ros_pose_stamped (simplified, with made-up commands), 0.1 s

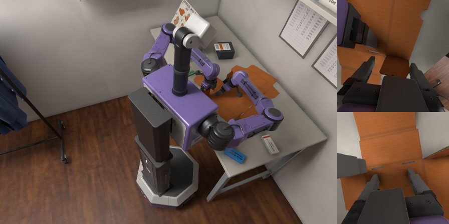R 496 59 19, -3 41 -91, 100 7 0, 80. L 386 92 50, 8 1 -100, -99 -7 -8, 94. Base. Camera -363 -432 1086, 36 44 -82, 79 -62 1
right_pose: {position: {x: 0.4964, y: 0.0586, z: 0.0194}, orientation: {x: -0.666, y: -0.716, z: -0.144, w: 0.153}}
right_gripper: {position: 0.0798}
left_pose: {position: {x: 0.3865, y: 0.0922, z: 0.0496}, orientation: {x: -0.730, y: 0.682, z: -0.027, w: 0.031}}
left_gripper: {position: 0.0939}
base: {forward: 0.0000, left: 0.0000, turn_left: 0.000}

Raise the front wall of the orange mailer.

right_pose: {position: {x: 0.4965, y: 0.0587, z: 0.0124}, orientation: {x: -0.667, y: -0.715, z: -0.143, w: 0.152}}
right_gripper: {position: 0.0800}
left_pose: {position: {x: 0.4006, y: 0.0937, z: 0.0585}, orientation: {x: -0.730, y: 0.682, z: -0.028, w: 0.030}}
